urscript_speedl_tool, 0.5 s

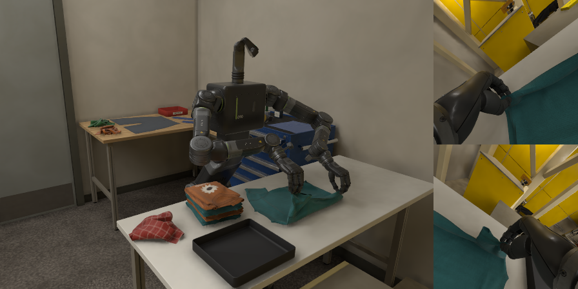R 337 557 1223, 15 97 -20, 57 -24 -78, 0, tips 15 40 123, 21 54 126, 4 53 125, -13 48 122, -27 49 109. L 577 630 1374, 15 97 -20, -58 25 78, 0, tips 17 -43 122, 22 -58 125, 4 -57 125, -13 -54 122, -28 -55 110. Base. Camera 1482, 0 29 96, 100 -2 0

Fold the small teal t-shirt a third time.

speedl(in_tool([-0.002, -0.105, 0.030, -0.09, 0.00, 0.00]), a=5) # right
rq_move(255) # right
set_thumb([0.000, 0.000, 0.000]) # right
set_index([0.000, 0.000, 0.000]) # right
set_middle([0.000, 0.000, 0.000]) # right
set_ring([0.000, 0.000, 0.000]) # right
set_little([0.000, 0.000, 0.000]) # right
speedl(in_tool([0.000, 0.031, 0.003, 0.12, 0.01, -0.01]), a=5) # left
rq_move(255) # left
set_thumb([0.000, 0.000, 0.000]) # left
set_index([0.000, 0.000, 0.000]) # left
set_middle([0.000, 0.000, 0.000]) # left
set_ring([0.000, 0.000, 0.000]) # left
set_little([0.000, 0.000, 0.000]) # left
set_base([0.000, 0.000, 0.000])
